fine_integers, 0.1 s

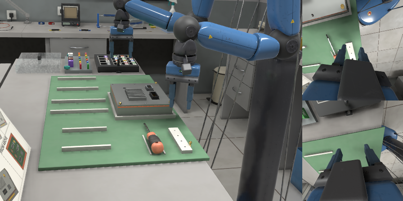R 419 -363 969, 0 0 -100, -100 0 0, 71. L 316 225 957, 0 -1 -100, -92 38 0, 41. Base. Camera 637 1238 1342, -21 -92 -34, -98 21 5
41868,-36275,96906,-22208,22214,-21,7082,31567,22540,95748,17420,-26064,136,4073,0,0,0

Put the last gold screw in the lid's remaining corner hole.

41891,-36278,96894,-22213,22218,-21,7082,31701,28229,95724,21150,-23279,-86,4073,-11,12,3
